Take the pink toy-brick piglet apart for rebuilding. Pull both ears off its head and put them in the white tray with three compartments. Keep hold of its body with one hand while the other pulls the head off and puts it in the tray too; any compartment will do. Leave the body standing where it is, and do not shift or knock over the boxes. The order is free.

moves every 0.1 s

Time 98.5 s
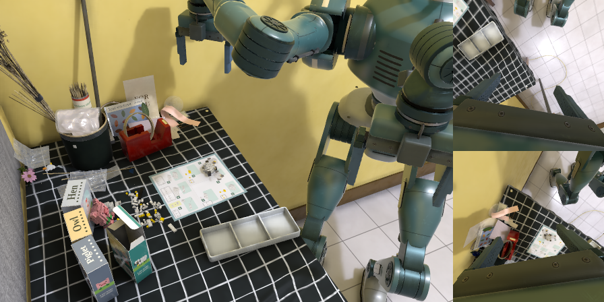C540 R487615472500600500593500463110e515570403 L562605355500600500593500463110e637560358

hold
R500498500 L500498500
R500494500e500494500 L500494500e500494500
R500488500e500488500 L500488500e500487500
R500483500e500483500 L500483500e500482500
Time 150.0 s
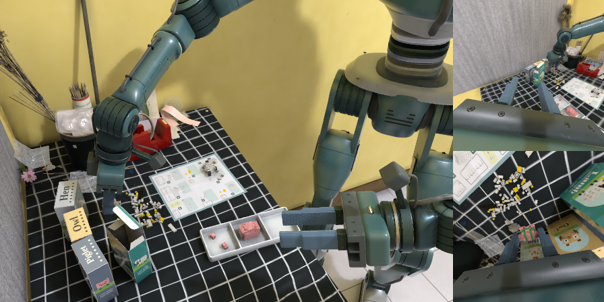C540 R437652391475597497515500401039e484576457 L519607339403521514519528594041e638587367

R493506497500500501500
R496503498
R498502498
hold
hold
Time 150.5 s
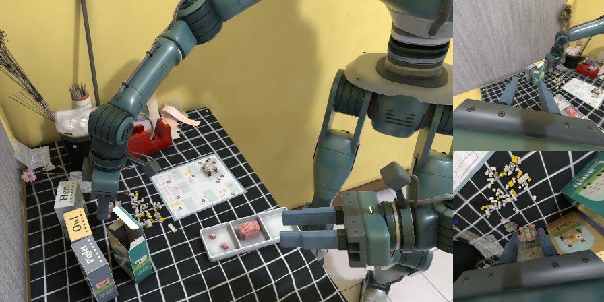C540 R435654390474597497515501401039e485577453 L519606339403521514519528594041e638587367

hold
R500508500
R500516500
R500516500
R500511501
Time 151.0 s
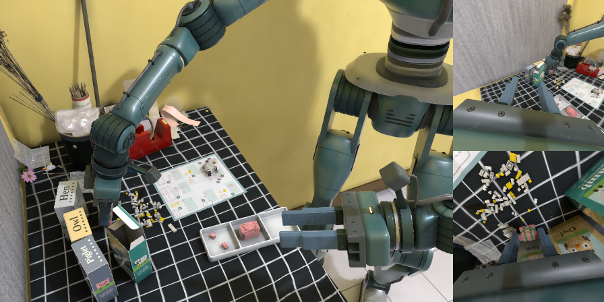C540 R435659390474597497515500401039e487579451 L519607339403521514519528594041e638587367

R500507501
R500504500
R500502499
hold
R500500500
hold
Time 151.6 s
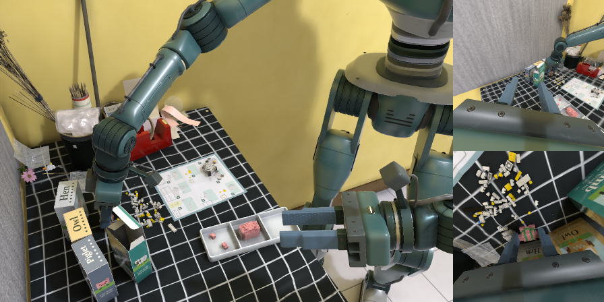C540 R435662390474597497515500401039e487580450 L519606339403521514519528594041e638587367

R500500500500500500510
R500500500500500500509
hold
hold
R500498500
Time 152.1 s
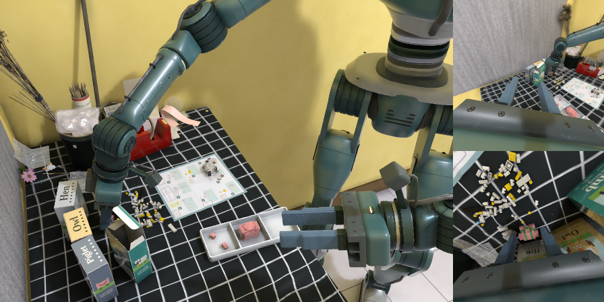C540 R435662390474597497515500401048e487580450 L519606339403521514519528594041e638587367

R500490500
R499479500
R498467501499500501500
R496459500499499503532
R488456499499498507500e488480514
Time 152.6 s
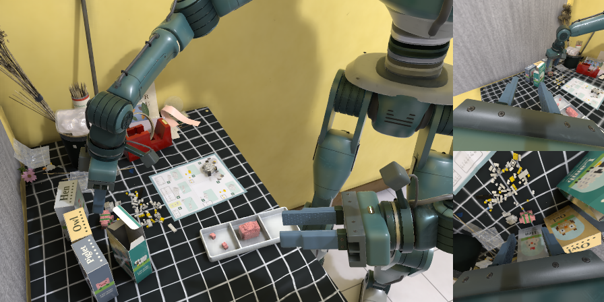C540 R434648390472596496515500401053e483575457 L519606339403521514519528594041e638587367

R480458497498497510500
R476474497498498509500
R476489496499498507500
R482497496500499504500
R489500497
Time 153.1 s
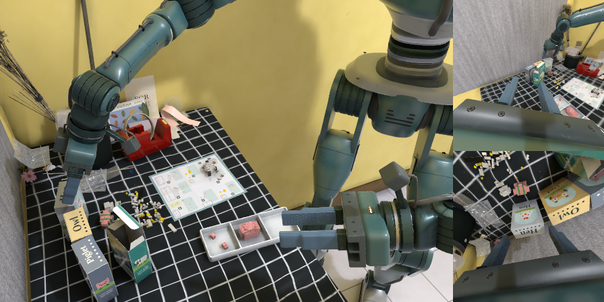C540 R422636388459591492519500402080e481570457 L519607339403521514519528594041e638587367

R493501499500500501500
R496500499
R498500499
hold
hold
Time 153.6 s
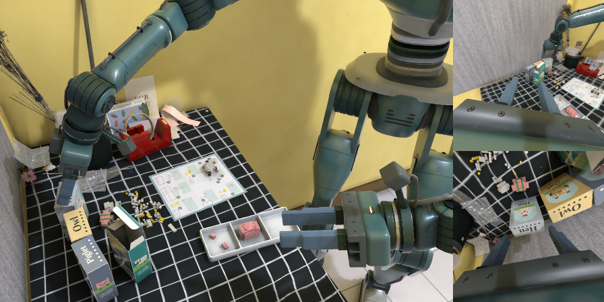C540 R421636388458591492519500402080e482571455 L519606339403521514519528594041e638587367

R498506500
R495513499
R494515499
R495513499
R496510499
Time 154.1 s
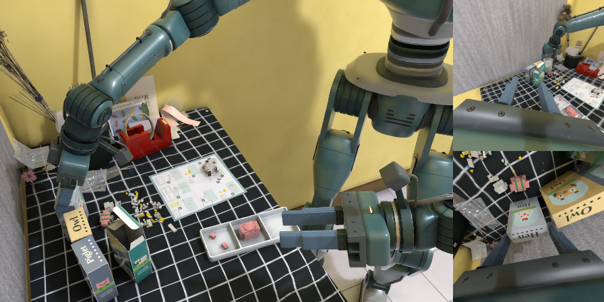C540 R419641388459591492519500402080e483573451 L519607339403521514519528594041e638587367

R497507499
R497504500
hold
R500501499
R500501500500501500497
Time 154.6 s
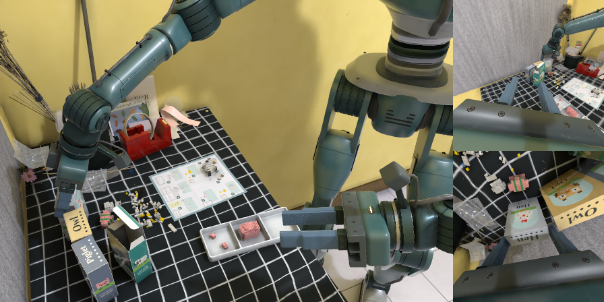C540 R418644387458591492519500402080e484574449 L519606339403521514519528594041e638587367

hold
hold
R500499500500500500497
hold
R500500500500500500497
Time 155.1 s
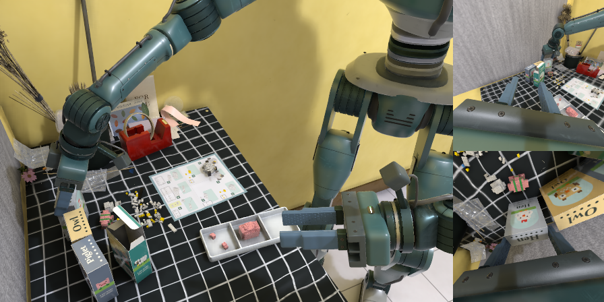C540 R418644387458591493518500402072e484574449 L519606339403521514519528594041e638587367

hold
hold
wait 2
R503498501500501500500
R506497502500502500500
R507498503500503500500
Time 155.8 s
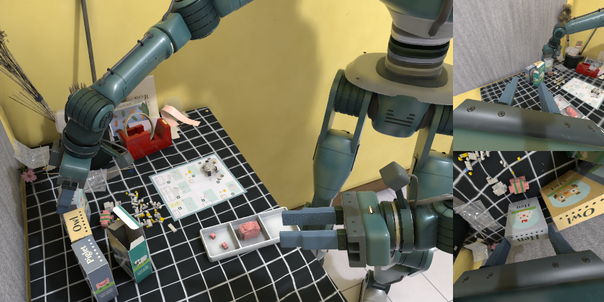C540 R419643388458591493516500401072e484573451 L519606339403521514519528594041e638587367

R507501502500504500500
R505502501
R503502501500501500500
hold
R500501500
hold
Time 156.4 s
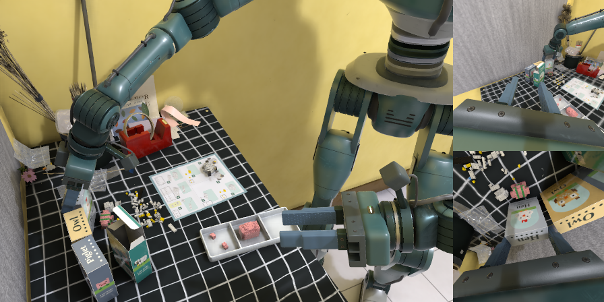C540 R421644389458591495513500401072e484574452 L519606339403521514519528594041e638587367

hold
R500500500500500500505
hold
hold
hold
R500499500
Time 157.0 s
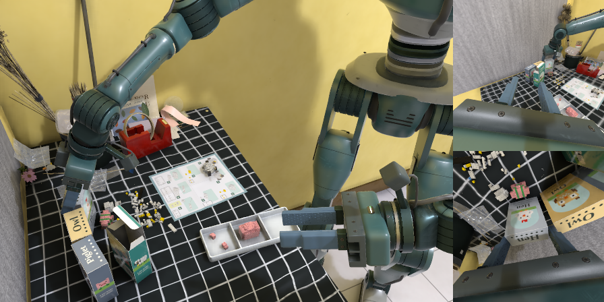C540 R421644389458591495513500401077e484574452 L519606339403521514519528594041e638587367

R503493500
R507485501500500500513
R511479502
R513475502
R518470502
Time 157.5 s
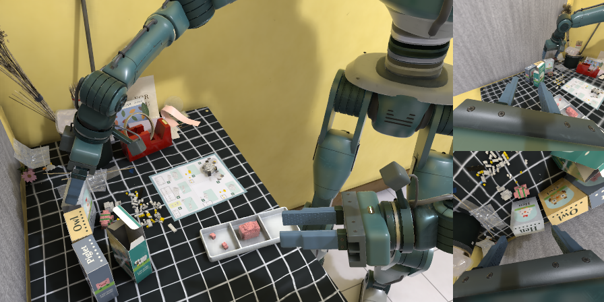C540 R426633389458590495513500401090e481571458 L519606339403521514519528594041e638587367

R521467503e492484519
R518473504
R511483502
R505493500
hold
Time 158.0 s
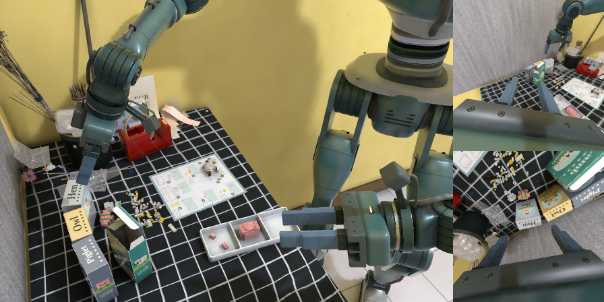C540 R433623390458590495513500401090e479565464 L519607339403521514519528594041e638587367

hold
hold
R500500500
hold
hold
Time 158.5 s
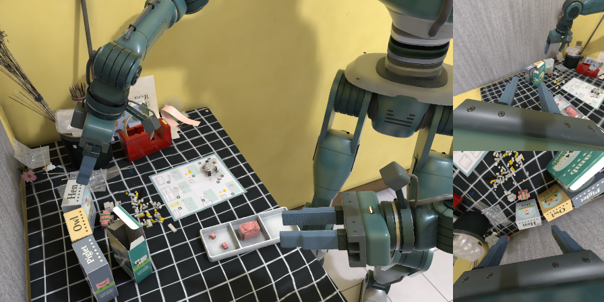C540 R433623390458591495513500401090e479565464 L519606339403521514519528594041e638587367

hold
hold
hold
hold
hold
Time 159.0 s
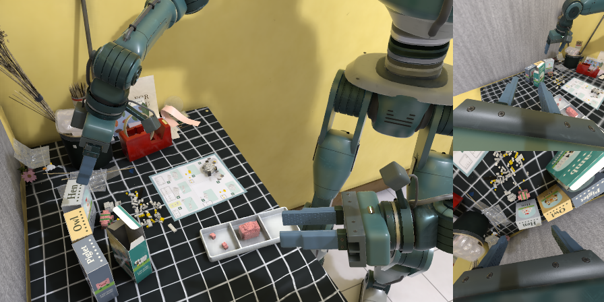C540 R433623390458591495513500401090e479565464 L519606339403521514519528594041e638587367

done
